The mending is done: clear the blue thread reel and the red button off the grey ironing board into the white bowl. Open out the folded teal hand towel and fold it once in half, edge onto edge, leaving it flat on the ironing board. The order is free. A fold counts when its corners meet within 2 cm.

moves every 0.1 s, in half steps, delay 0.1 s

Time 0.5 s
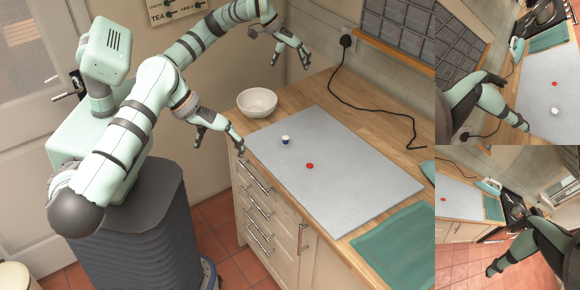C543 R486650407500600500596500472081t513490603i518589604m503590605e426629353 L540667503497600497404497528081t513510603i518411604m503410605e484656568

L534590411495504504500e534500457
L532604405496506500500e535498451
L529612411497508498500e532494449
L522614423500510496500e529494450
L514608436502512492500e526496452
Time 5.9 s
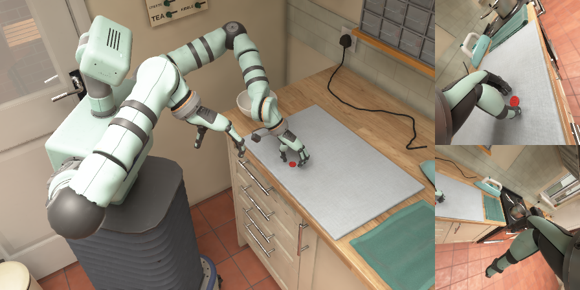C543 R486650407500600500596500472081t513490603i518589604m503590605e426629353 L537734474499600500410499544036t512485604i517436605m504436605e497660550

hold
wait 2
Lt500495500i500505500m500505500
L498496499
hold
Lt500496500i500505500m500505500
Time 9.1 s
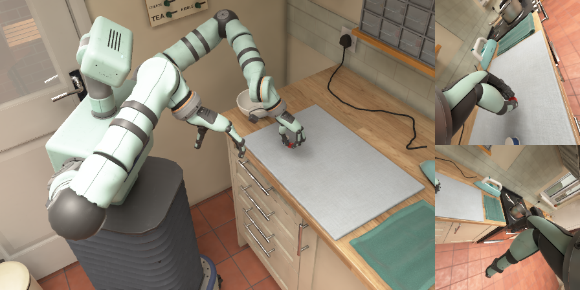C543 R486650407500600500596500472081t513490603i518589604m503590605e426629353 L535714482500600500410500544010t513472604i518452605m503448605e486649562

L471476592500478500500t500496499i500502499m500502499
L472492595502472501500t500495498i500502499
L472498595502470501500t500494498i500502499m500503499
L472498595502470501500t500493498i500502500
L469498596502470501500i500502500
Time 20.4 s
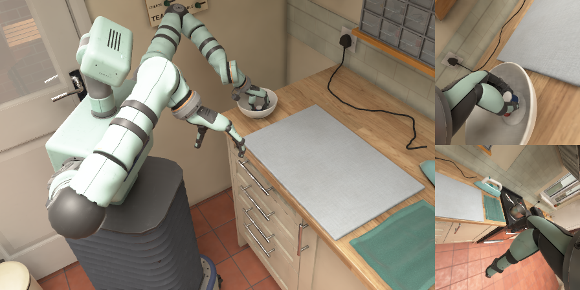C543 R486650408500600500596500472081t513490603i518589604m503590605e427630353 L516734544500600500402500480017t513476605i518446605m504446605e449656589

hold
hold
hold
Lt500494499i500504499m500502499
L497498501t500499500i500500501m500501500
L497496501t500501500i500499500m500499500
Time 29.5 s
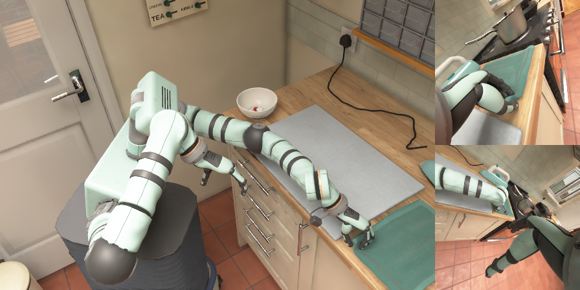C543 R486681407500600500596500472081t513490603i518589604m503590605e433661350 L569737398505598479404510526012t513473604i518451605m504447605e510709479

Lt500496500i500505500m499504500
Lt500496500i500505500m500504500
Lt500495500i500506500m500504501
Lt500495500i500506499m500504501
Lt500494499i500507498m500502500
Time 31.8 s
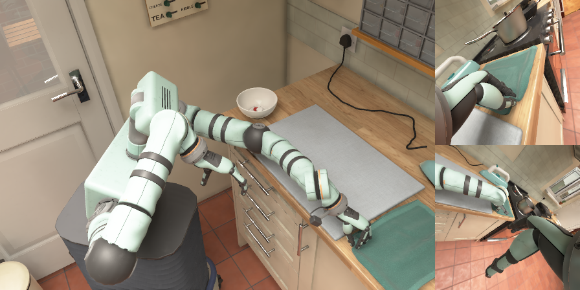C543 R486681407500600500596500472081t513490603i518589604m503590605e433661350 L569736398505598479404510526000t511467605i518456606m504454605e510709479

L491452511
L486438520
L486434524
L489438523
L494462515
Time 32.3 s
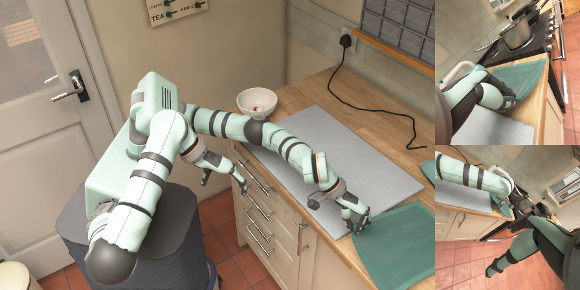C543 R486681407500600500596500472081t513490603i518589604m503590605e433661350 L566720402505598479404510526000t511467605i518456606m504454605e511702482

L494486506
hold
hold
hold
Le498492499
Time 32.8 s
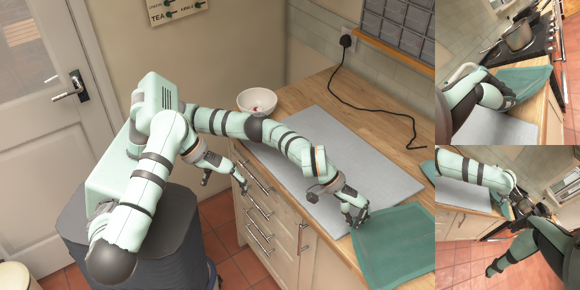C543 R486681407500600500596500472081t513490603i518589604m503590605e433661350 L566720402504598479404510526000t511467605i518456606m504454605e511702483

Le498476503
Le496460507
Le494454506
Le490454506
Le488458497
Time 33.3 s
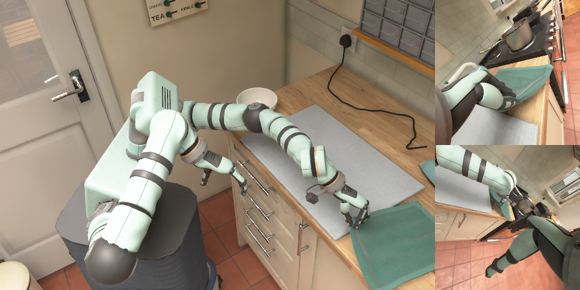C543 R486681407500600500596500472081t513490603i518589604m503590605e433661350 L566720402505598479404510526000t511467605i518456606m504454605e510691485

Le482456494
Le481460489
L498496503e479462485
Re501502498 Le476468481
Le478474478
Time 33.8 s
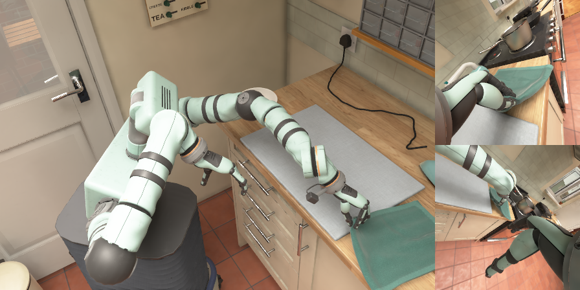C543 R486681407500600500596500472081t513490603i518589604m503590605e433660350 L566720402504598479404510526000t511467605i518456606m504454605e505679483

L498496503
hold
hold
L483498529503510502500e506484529
L465496551510518503500e507466560
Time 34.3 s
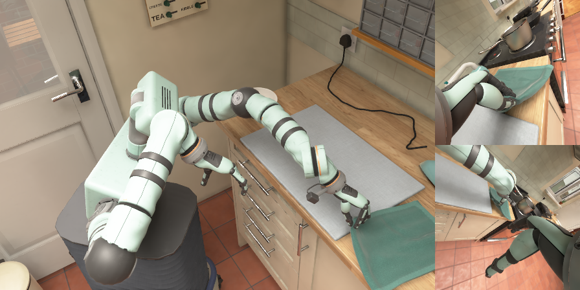C543 R486681407500600501596501472081t513490603i518589604m503590605e433660350 L564720406503598481405508531000t511467605i518456606m504454605e503674485

L459496562511522504500e507468567
L459496562511522504500e509478563
L461498563511522504500
L465498563512524503500
L469502565511524502500
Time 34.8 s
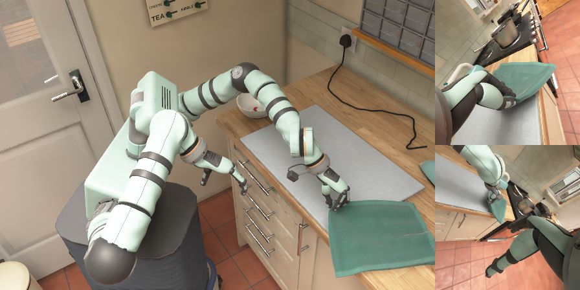C543 R486681407500600500596500472081t513490603i518589604m503590605e433661350 L554720422498600491414502550000t511467605i518456606m504454605e504666504

L471502566509526501500
L472504567508526498500
L476506569508528498500
L482506571506528497500
L486506571505526496500e501518570
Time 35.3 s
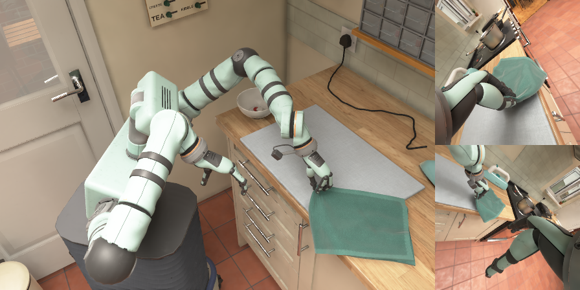C543 R486681407500600500596500472081t513490603i518589604m503590605e433661350 L548722439499600497427501568000t512467605i518456606m504455605e505667525

L492508569502526497500e497520568
L496510570500526496500
L501510570499524497500
L506512569497522498500
L510510566495520497500
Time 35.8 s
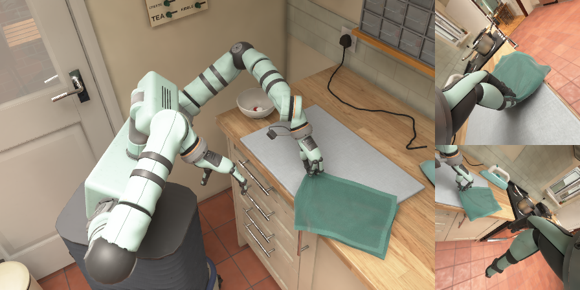C543 R486681407500600500596500472081t513490603i518589604m503590605e433661350 L548726459503600496446505584000t512467605i518456606m504455604e503675545

L514510564495520497500
L519510562497520498500
L523508560497518498500
L525508556495516497500
L527508553495516497500
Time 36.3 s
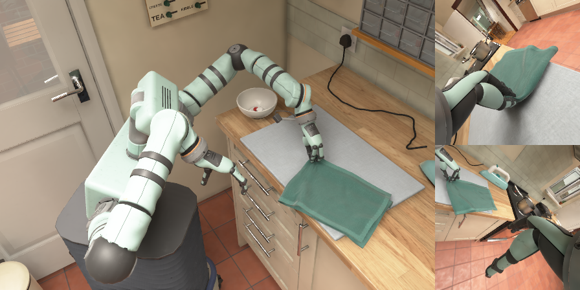C543 R486681407500600500596500472081t513490603i518589604m503590605e433661350 L554728474504599491460510591000t512467605i518456606m504455604e499684558

L529506549497516498500
L530506548496514500500i497522489e503520506
L528508539494510499500e502514504
L524508530495508497500
L523506525497506498500
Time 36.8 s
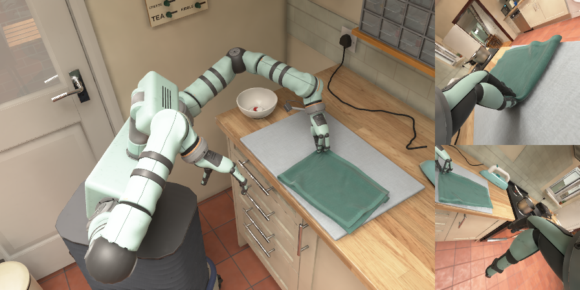C543 R486681407500600500596500472081t513490603i518589604m503590605e433661350 L563732486504599485472516595000t513467605i519456606m504455604e499689561

L521506519497504498500
L512504512
hold
hold
L498496499
hold
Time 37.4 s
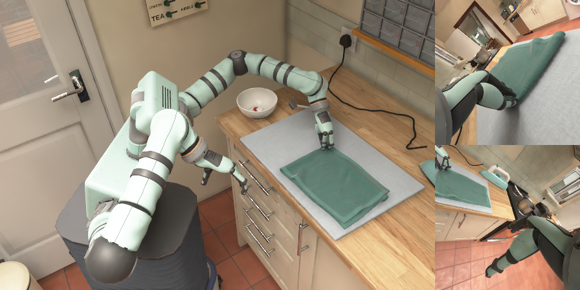C543 R486681407500600500596500472081t513490603i518589604m503590605e433661350 L565733489505599483473517595000t513467605i519456606m504455604e500691561

L498496499500502500500
Lt502480491i498514494m500503498
Lt501498497i499496499m500494500
Lt500511500i499488500m500488501
Lt500513500i499487499m500487501
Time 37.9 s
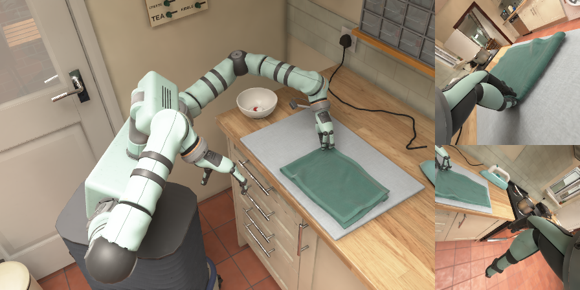C543 R486681407500600500596500472081t513490603i518589604m503590605e433661350 L565732489504599483474517595006t512469604i519452606m504449605e500691560

Lt500515500i498486498m499490500
Lt500507500i499493499m500496500
Lt500502500i499497500
Lt500499500m500501500
Li500501501
L496494500
hold
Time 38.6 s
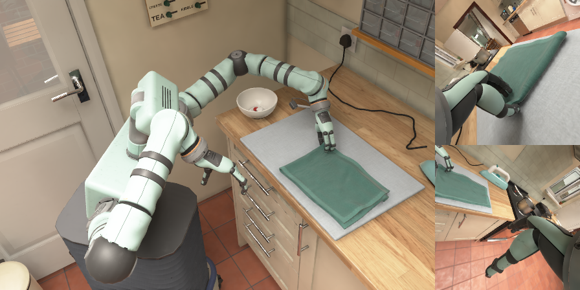C543 R486681407500600500596500472081t513490603i518589604m503590605e433661350 L565732489504599483474517595027t513481604i518441605m503441605e500691560

L498490499
L499480497
L500468493
L501448487
L505432475503496499500
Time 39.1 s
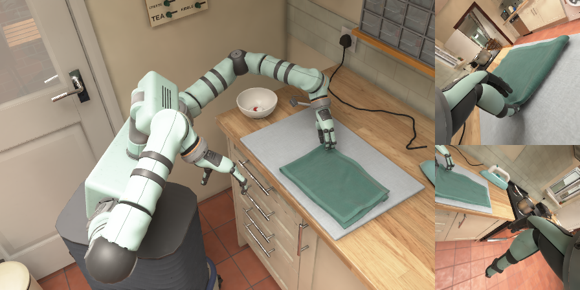C543 R486681407500600500596500472081t513490603i518589604m503590605e433661350 L566726487504599483474517595027t513480604i518441606m503441605e500689559

L508442447506490497500
L511462418512486495500
L511480402514484496500
L511488395515482495500
L511494395516482493500
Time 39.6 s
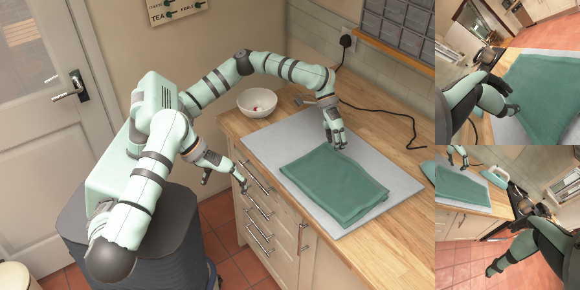C543 R486681407500600500596500472081t513490603i518589604m503590605e433661350 L570717466508600495462508592027t513480604i518441606m503441605e508682542

L511494395514482492500
L512500400513484494500
L513508406512486495500
L515518416509490496500
L517526424506492497500
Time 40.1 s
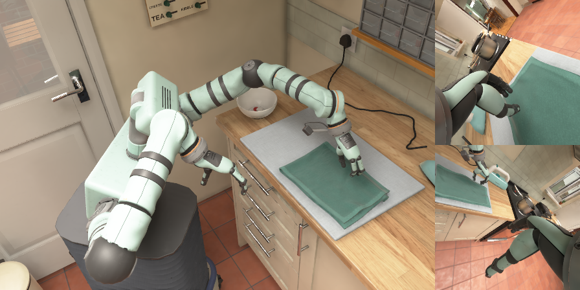C543 R486681407500600500596500472081t513490603i518589604m503590605e433661350 L575719440511599509450498587027t513480604i518441606m503441605e512679514

L516532428505494496500
L514530436505496496500
L508518463
hold
hold
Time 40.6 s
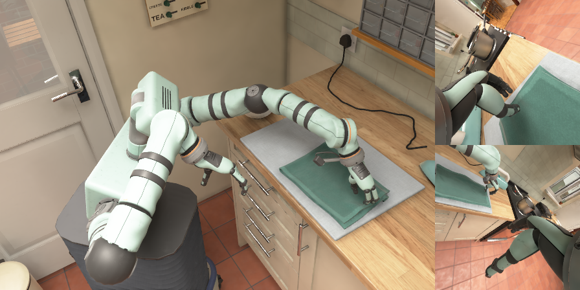C543 R486681407500600500596500472081t513490603i518589604m503590605e433661350 L578725427512598513447496585027t513480604i518441606m503441605e512685496

L497498505
Lt501493500i500492500m500493500
Lt501489501i500491500m500491500
Lt501489500
Lt501492500
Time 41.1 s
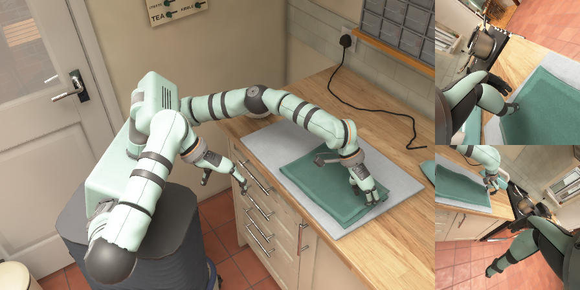C543 R486681407500600500596500472081t513490603i518589604m503590605e433661350 L578725427513598512447496585027t513474605i518434606m503434605e512685497

hold
hold
Lt500499500
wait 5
L496496502
hold
hold
L492516502499504509500
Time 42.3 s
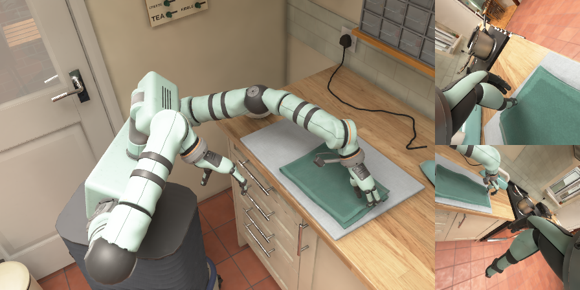C543 R486681407500600500596500472081t513490603i518589604m503590605e433661350 L578725427513598512447496585023t514467605i518432606m503432605e512685497

L490534501502508517500
L495534501502506513500
L497520501e499514486
L495512501
L494510503
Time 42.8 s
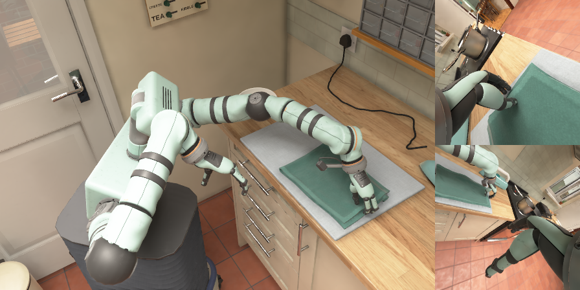C543 R486681407500600500596500472081t513490603i518589604m503590605e433660350 L577732427505599513451491587023t514467605i518432606m503432605e513690494

hold
L498502503
hold
L496498502
Lm500506500
Lm500506502
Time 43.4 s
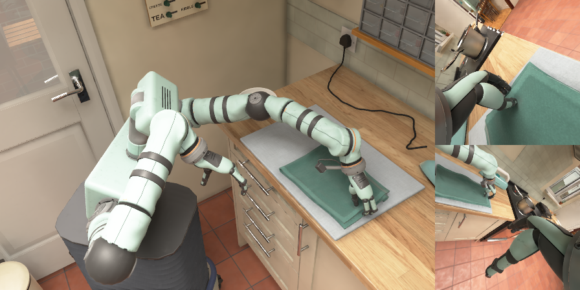C543 R486681407500600500596500472081t513490603i518589604m503590605e433661350 L577733427505599513451492587022t514467605i517432606m503433605e513690495

Lm500510499
Lm500511498
Lm500512497
Lm500510498
Lm500510497
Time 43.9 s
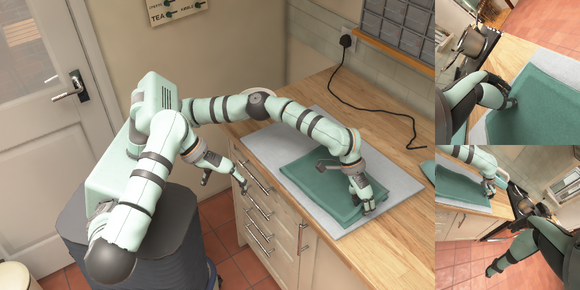C543 R486681407500600500596500472081t513490603i518589604m503590605e433661350 L577733427505599513451492587015t514468605i517432606m503448604e513690495

Lm500510497
Lm501510497
Lm501507498
Lm501505498
hold
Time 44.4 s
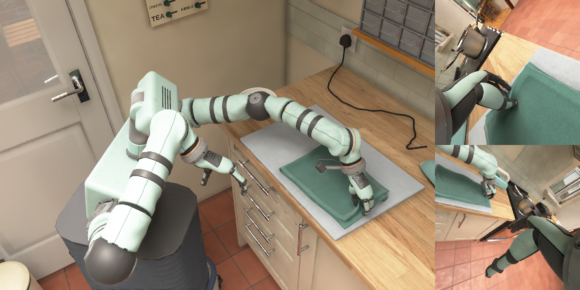C543 R486681407500600500596500472081t513490603i518589604m503590605e433661350 L577733427505599513451492587011t514469605i517432606m504458602e513690495

hold
L497496505490500494500t498494500i500505500m499498504
L496496507481500489500
Lt498492499i500505500m499500503
L496496502494500499500t499492499i500506500m500504501
Li500506500m500506500
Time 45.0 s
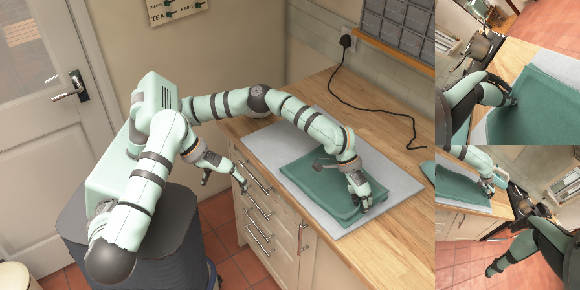C543 R486681407500600500596500472081t513490603i518589604m503590605e433661350 L577733427510599504451502587006t513466606i517439606m503455606e515689502

L497498501500500500500i500506500m500505499
Lt499493498i500506499m500502498
Li500506500
Li500505500
Li500505500
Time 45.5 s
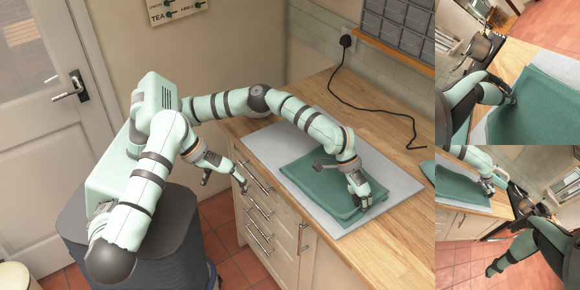C543 R486681407500600500596500472081t513490603i518589604m503590605e433661350 L577733427510599504451502587001t514464606i517447605m503455607e515688502

Lt499495499i500506500
Li500506500
Li500507500
Li500508499
Li500510498
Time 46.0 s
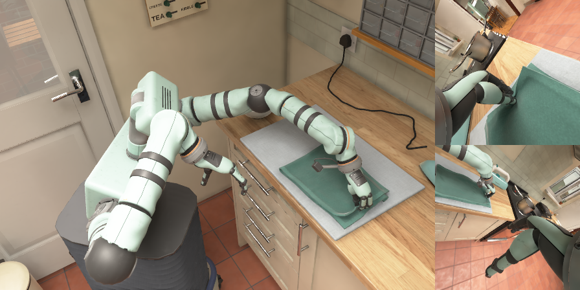C543 R486681407500600500596500472081t513490603i518589604m503590605e433661350 L577733427510599504451502587000t514465606i518451607m503455606e515689502

Lt500485495i499511496m501506497
Lt502474490i498516493m501509496
L496496502t503466484i498521490m501512494
L496484502
L497468505i500522489
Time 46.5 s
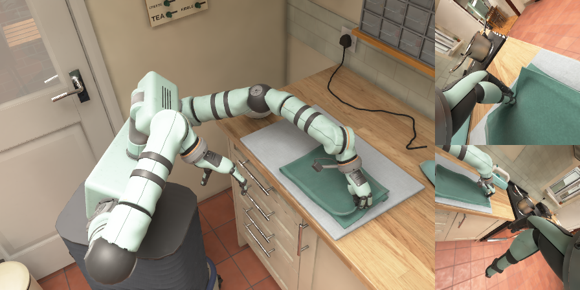C543 R486681407500600500596500472081t513490603i518589604m503590605e433661350 L577733427510599504451502587000t513463605i517452607m504455606e514688502

L493450512
L487440518
L485434521
L488438521
L493460512e494484499
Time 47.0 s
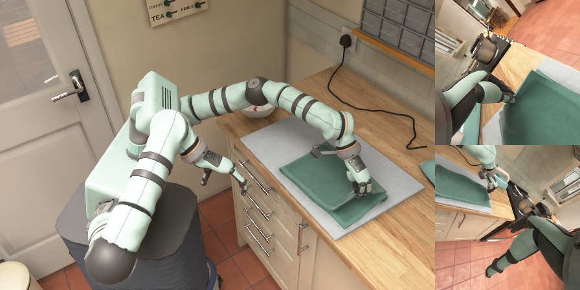C543 R486681407500600500596500472081t513490603i518589604m503590605e433661350 L575718431510599503451502587000t514463605i518453606m504456606e513681506

L497486505
hold
hold
L496498502
hold
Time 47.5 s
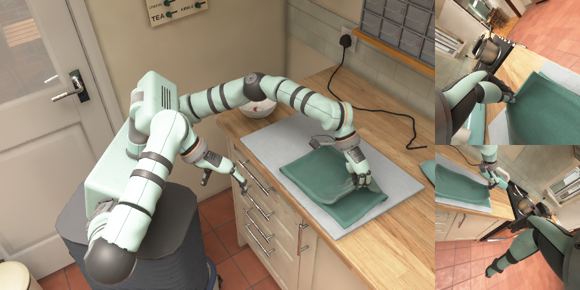C543 R486681407500600500596500472081t513490603i518589604m503590605e433660350 L575716432510599504451502587000t514463605i518453606m504456606e512680506

hold
hold
Rt500502501i500498501m500497500 L487464522
R504500505501502498500t500508501i500492501m500492500 L475430546501500503500
R536514518507510492500t500511501i500489501m500488500 L468416555
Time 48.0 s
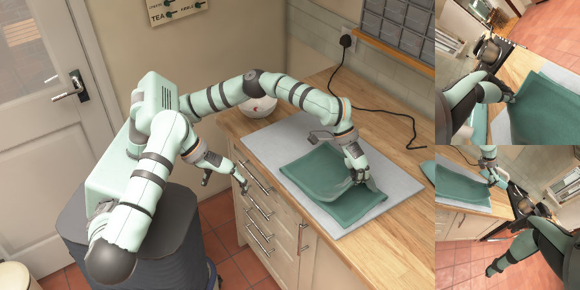C543 R487681408501600501596499470077t513494604i518583606m503584605e433660350 L572706438509599504451501587000t514463605i518453606m504456606e511676511

R570530532513518486500t500512500i500488500m500488500 L467420557501500503500
R588538535515522486500t500512500i500489500m500488500 L467426560e480466542
R593540536516522484500t500512500i500489500m500488500 L465430563501500503500e475464546
R590540536517522482500t500505500i500497500m500498500 L459436566
R587540537516522481500t501514499i500492499m500496499 L454438570
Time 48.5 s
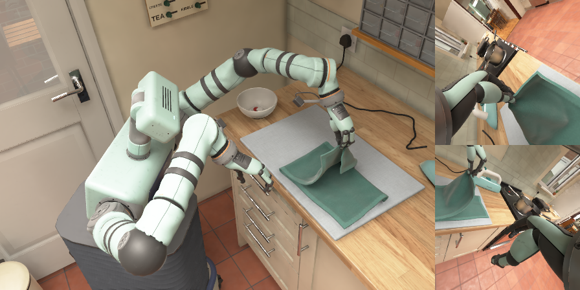C543 R509691417514598513588494453047t513510605i518569606m503569605e449665356 L563689452508600504451501587000t514463605i518452606m504456606e504666525

R587540537516522481500t500503500i500497500m500496500 L452442574
R587540537518522481500t500509499i500494499 L454446575499500502500
R590540536518522481500t499498500i500500501m500499500 L453454577492498502500
R591540535516522481500i500501500m500499500 L451462580484498500500
R588542535516522481500i500501500 L448472585477498500500
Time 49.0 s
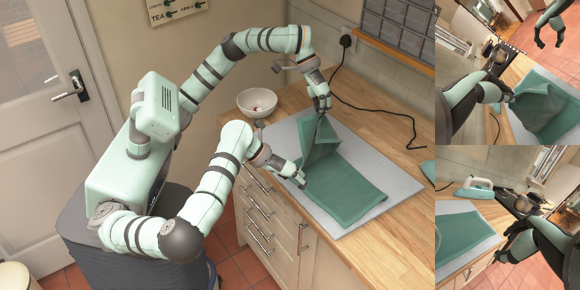C543 R535702427532592523575490435038t513515604i518565606m503566605e466673368 L551677473509600497450507586000t514463605i518452606m504456606e495665547

R584542538517522482500e551534555 L448480581474496501500
R578544541515520486500t500499500e541520564 L466488550484498500500
R568546542513516486500e538520566 L486494515
R556550542509510489500e535524567 L497498498
R544552547504506493500e529524566 L499498495501500503500
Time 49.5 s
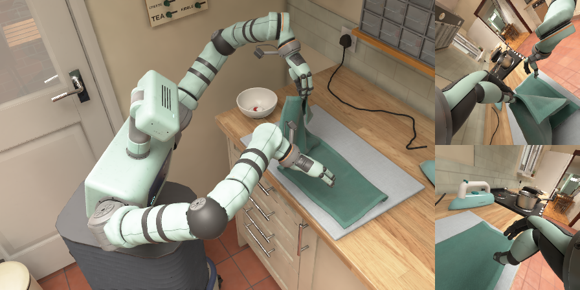C543 R556715439546584527563490423039t512513604i518565605m504566605e477679384 L544675484510598485448518584000t514463605i518453606m504456606e488670560

R532552551e527526569 L497496498
R526550555
R522550554501500498500
R520550549e516534563
R512540528e510522543
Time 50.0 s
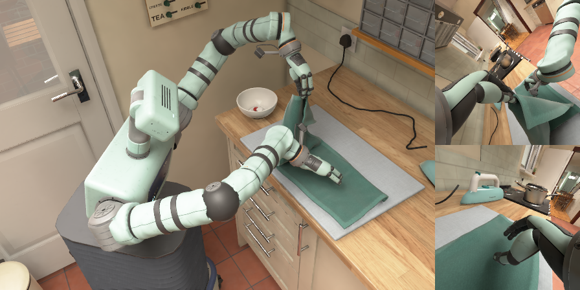C543 R564731455548584527561490422040t512513604i518565605m504566605e482686402 L544675484509599485448517584000t514463605i518453606m504456606e488669560

R502526508
R498512499
hold
hold
hold
